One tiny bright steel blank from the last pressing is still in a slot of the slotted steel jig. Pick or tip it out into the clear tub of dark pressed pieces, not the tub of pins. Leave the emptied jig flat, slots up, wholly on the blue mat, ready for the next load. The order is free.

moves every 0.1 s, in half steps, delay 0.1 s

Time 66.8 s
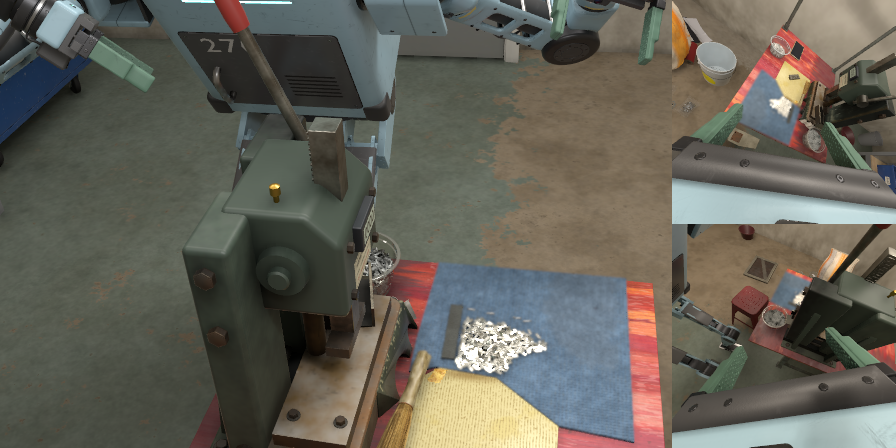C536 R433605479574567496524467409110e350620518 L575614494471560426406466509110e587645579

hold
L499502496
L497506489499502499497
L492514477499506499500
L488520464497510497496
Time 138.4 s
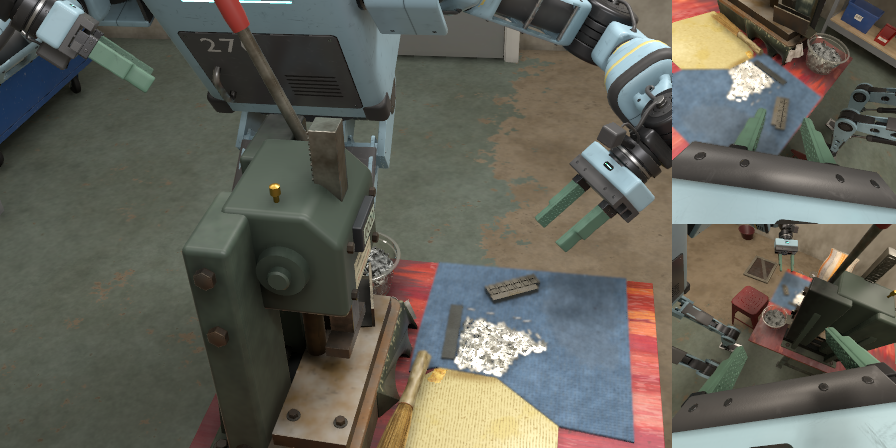C536 R433605479574567496524467409110e350620518 L560673475424561479473500596049e595639564

hold
hold
hold
hold
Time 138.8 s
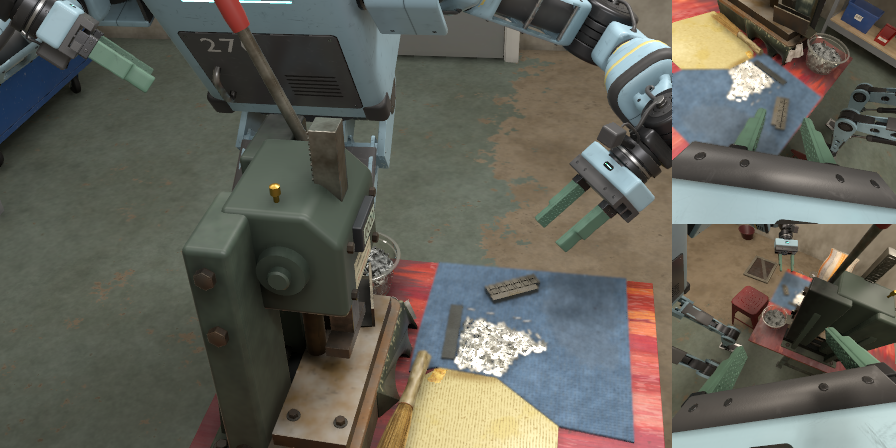C536 R433605479574567496524467409110e350620518 L560673475424561479473500596049e595639564

hold
hold
hold
hold
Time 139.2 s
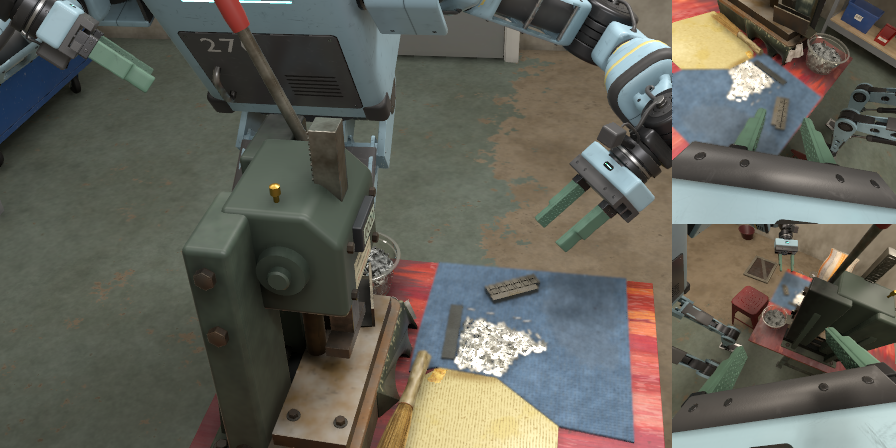C536 R433605479574567496524467409110e350620518 L560673475424561479473500596049e595639564

hold
hold
hold
hold
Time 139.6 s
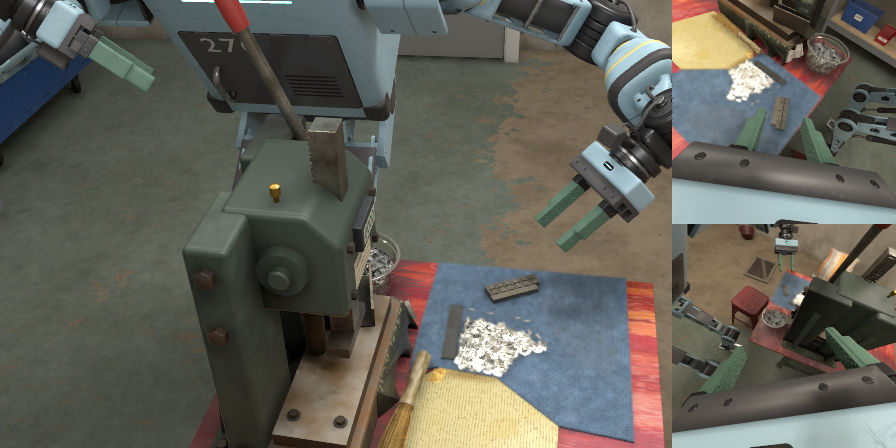C536 R433605479574567496524467409110e350620518 L560673475424561479473500596049e595639564

hold
hold
hold
hold
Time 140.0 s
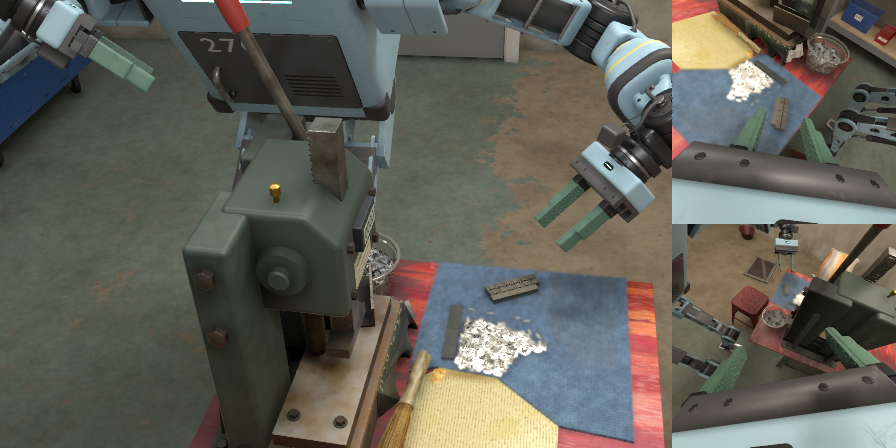C536 R433605479574567496524467409110e350620518 L560673475424561479473500596049e595639564

hold
hold
hold
hold
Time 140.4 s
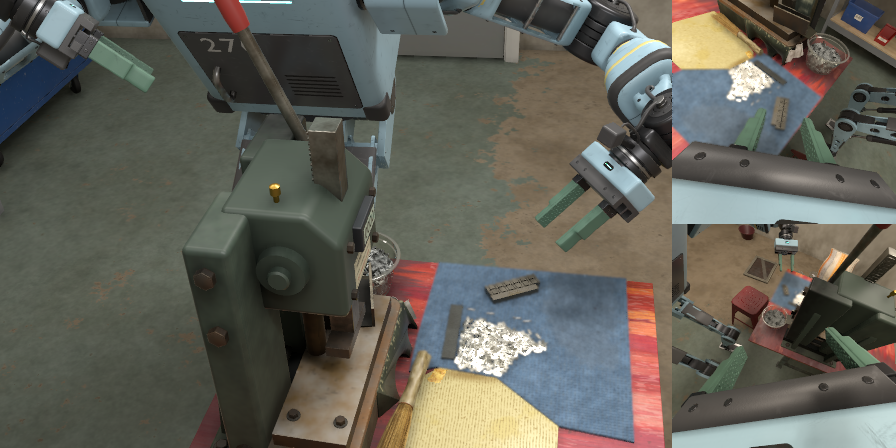C536 R433605479574567496524467409110e350620518 L560673475424561479473500596049e595639564

hold
hold
hold
hold
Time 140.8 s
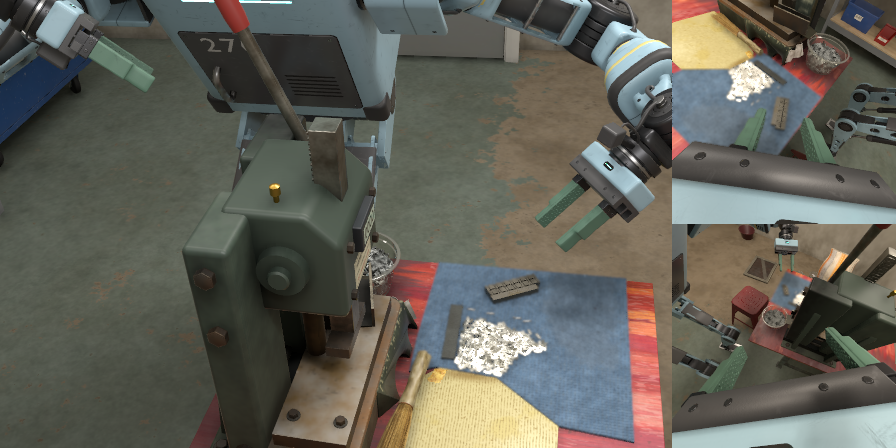C536 R433605479574567496524467409110e350620518 L560673475424561479473500596049e595639564

hold
hold
hold
hold
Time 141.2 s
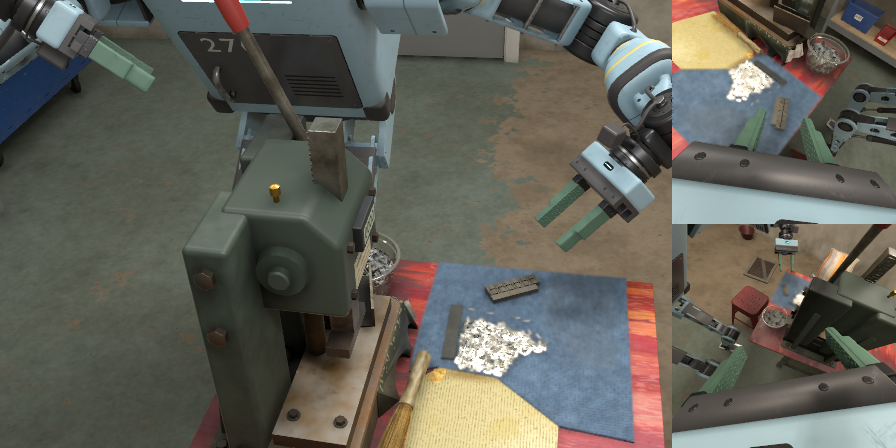C536 R433605479574567496524467409110e350620518 L560673475424561479473500596049e595639564

hold
hold
hold
hold
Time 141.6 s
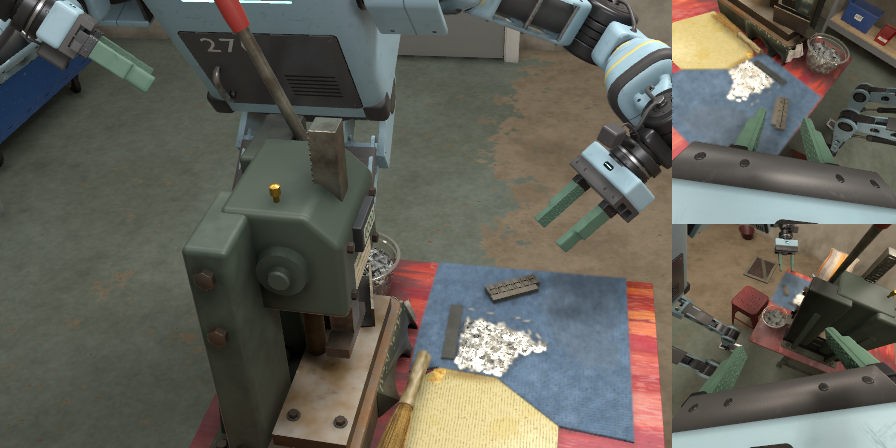C536 R433605479574567496524467409110e350620518 L560673475424561479473500596049e595639564

hold
hold
hold
hold
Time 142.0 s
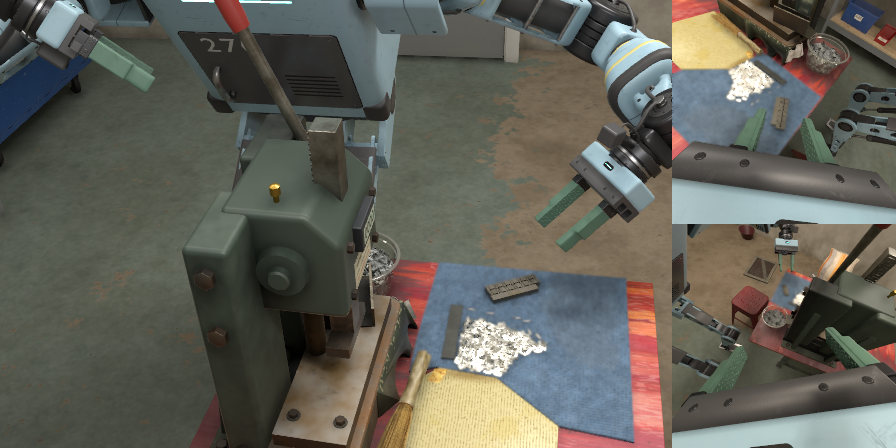C536 R433605479574567496524467409110e350620518 L560673475424561479473500596049e595639564

hold
hold
hold
hold
hold
